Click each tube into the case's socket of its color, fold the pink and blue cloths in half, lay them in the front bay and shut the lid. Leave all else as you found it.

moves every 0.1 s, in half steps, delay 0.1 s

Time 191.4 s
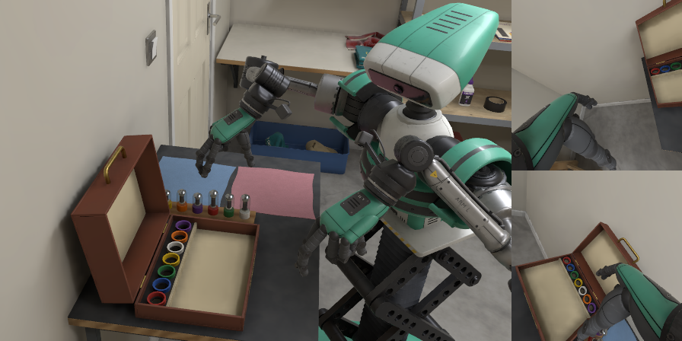C531 R493657512500600500409499460096t515488623i524605624m506606625r490540566l479539560e511638603 L540645421500600500591500541096t515512623i523394624m506394625r490460566l479461559e628645409

hold
R493512514t500503501i500494501m500497500
R486526533t500508501i500489501m500492500
R478542556500498500500t500512501i500486501m500488500
R472552572t500512500i500488500m500488500
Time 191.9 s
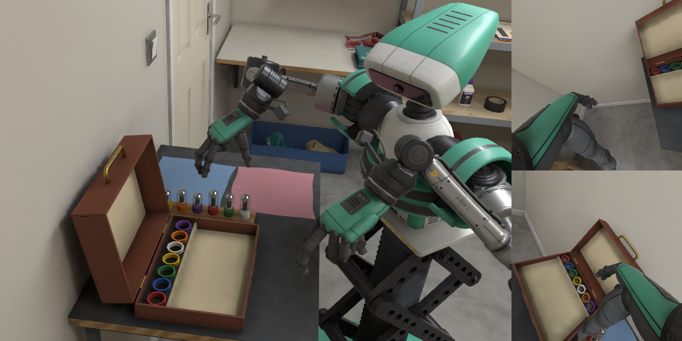C531 R491660516499600500409499460095t515491624i524599625m506603625r490540566l479539560e512639607 L540644422500600500591500541096t515512623i523394624m506394625r490460566l479461559e628645409

R467558580500496500500t500511500i500489500m500488500
R466562581t500512500i500489500m500488500
R466562581t500514500i500489500m500488500
R466562581502498499500t500512500i500489500m500488500
R463562581502496499500t500511500i500495500m500489500
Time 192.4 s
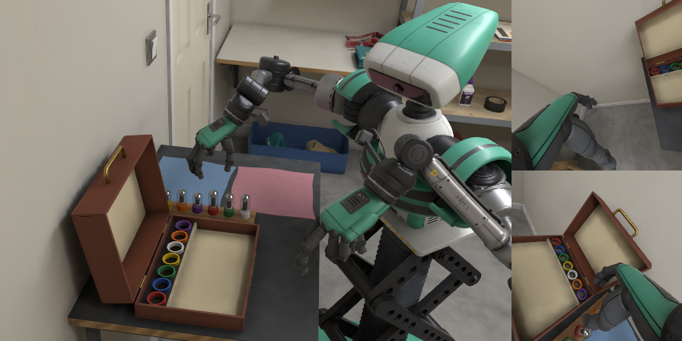C531 R482675536500600500410499457056t515510624i524580626m506583625r490540566l479539560e523646629 L540644422500600500591500541096t515512623i523394624m506394625r490460566l479461559e628645409

R456560578500496500500t500503500i500496500m500495500
R442554568500496500500t500502500i500498500m500496500
R426548558500496500500
R410538539500496500500t500510499i500494499m500494499r500500498l500500498
R401528526501494502500t500501500i500499500m500499500r500500499l500500499
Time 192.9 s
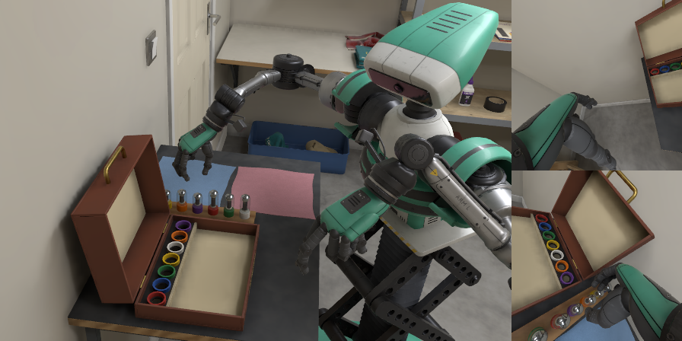C531 R468691555500600500411500454039t515519624i524573626m506573625r490540566l479539560e533649639 L541644422500600499591500541096t515512623i523394624m506394625r490460566l479461559e628645409

R398520516501494502500t500501500i500501500m500501500
R401516511500494500500r500500501l500500501e459506458
R420512506t500499500
R440508504499498503500
R470504501499498503500
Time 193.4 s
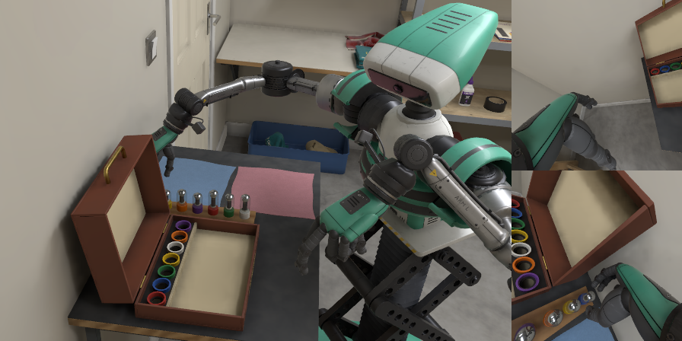C531 R442696560501600500414501449035t515522624i524572625m506572625r490540566l479539559e525651630 L540644422500600499591500541096t515512623i523394624m506394625r490460566l479461559e628646409

R490500500
hold
R502498499
R502498499
hold
